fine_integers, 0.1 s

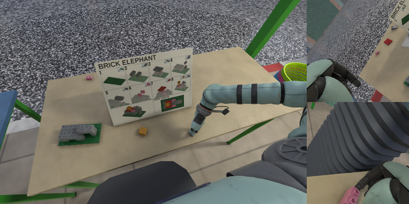R 275 -284 19, 0 -1 -100, -58 81 0, 15, tips 13 20 104, 13 59 105, 5 36 61. L 332 397 410, 0 0 -100, -96 29 0, 28, tips 13 -11 104, 13 -67 105, 5 -37 62. Base. Camera 114 -22 605, 53 -19 -83, -29 -96 3
27494,-28411,1883,9639,-29874,85,1546,1275,1957,10426,1283,5898,10534,490,3629,6064,33184,39664,40990,18675,-25262,5,2834,1304,-1111,10435,1277,-6728,10509,544,-3681,6221,0,0,0

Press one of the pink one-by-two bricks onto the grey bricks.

27740,-27516,2257,9375,-29948,81,46,1375,3657,10026,1483,4198,10034,490,3629,5764,33188,39657,40992,18674,-25262,1,2804,1308,-1110,10435,1283,-6753,10503,545,-3691,6143,5,-10,1
